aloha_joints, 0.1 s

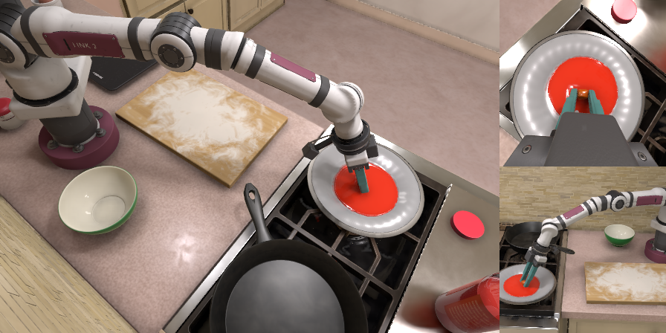R joints 19 78 32 -13 51 -22, 642 -219 35, 41 -14 -90, -19 -98 7, 22. Camera 325 -533 610, 10 55 -83, 99 -14 3
[0.328, 1.361, 0.567, -0.235, 0.888, -0.388, 0.27]

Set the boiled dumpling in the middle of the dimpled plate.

[0.328, 1.363, 0.565, -0.235, 0.886, -0.388, 0.45]
